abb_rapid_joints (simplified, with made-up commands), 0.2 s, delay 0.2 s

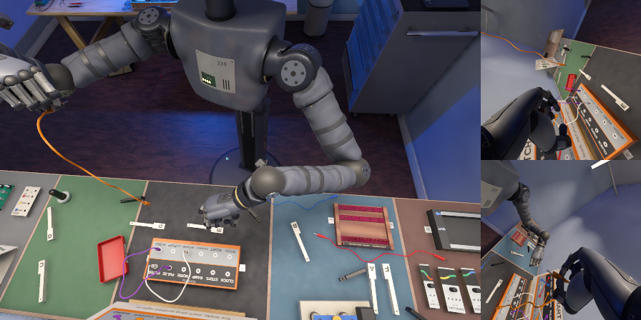R joints 79 37 -22 94 115 -97 -37, 468 -152 595, 22 40 -89, -19 91 36, 0, tips 18 35 106, 19 55 108, 7 45 63, -10 43 56, -22 42 51. L joints 26 47 -22 128 61 -71 -36, 483 170 283, 48 4 -88, -24 97 -8, 15, tips 17 -25 106, 17 -68 108, 6 -43 74, -10 -40 66, -21 -39 59. Torso joints 843. Base. Camera 572 326 944, -40 -25 -88, -43 90 -6
T_ROB_R: MoveAbsJ [78.8,37.3,-22.4,94.1,114.6,-96.5,-37.5], v10, fine, tool0;
T_ROB_R: g_MoveTo 0.1;
T_ROB_R: Set_thumb [17.9,35.3,106.5];
T_ROB_R: Set_index [18.6,55.4,108.2];
T_ROB_R: Set_middle [6.7,45.4,62.5];
T_ROB_R: Set_ring [-10.2,42.9,55.7];
T_ROB_R: Set_little [-21.9,41.7,50.9];
T_ROB_L: MoveAbsJ [25.9,46.8,-21.6,128.4,61.5,-71.4,-35.8], v10, fine, tool0;
T_ROB_L: g_MoveTo 15.3;
T_ROB_L: Set_thumb [17.3,-25.3,106.3];
T_ROB_L: Set_index [17.3,-67.8,108.0];
T_ROB_L: Set_middle [6.0,-43.3,74.0];
T_ROB_L: Set_ring [-10.2,-40.4,65.9];
T_ROB_L: Set_little [-21.2,-39.2,59.3];
Set_torso [843.1];
Set_base [0.0,0.0,0.0];

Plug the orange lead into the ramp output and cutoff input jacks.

T_ROB_R: MoveAbsJ [84.7,27.7,-28.7,96.9,111.2,-96.2,-35.4], v300, fine, tool0;
T_ROB_R: g_MoveTo 0.0;
T_ROB_R: Set_thumb [18.7,41.8,103.7];
T_ROB_R: Set_index [19.5,49.4,104.9];
T_ROB_R: Set_middle [6.7,44.6,63.2];
T_ROB_R: Set_ring [-10.3,43.1,55.3];
T_ROB_R: Set_little [-21.4,41.5,51.5];
T_ROB_L: g_MoveTo 15.5;
T_ROB_L: Set_thumb [17.3,-25.0,106.8];
T_ROB_L: Set_index [17.2,-67.6,108.0];
T_ROB_L: Set_middle [5.9,-43.4,74.2];
T_ROB_L: Set_ring [-10.2,-40.4,65.8];
T_ROB_L: Set_little [-20.8,-39.3,59.5];
Set_base [-0.1,0.0,0.0];
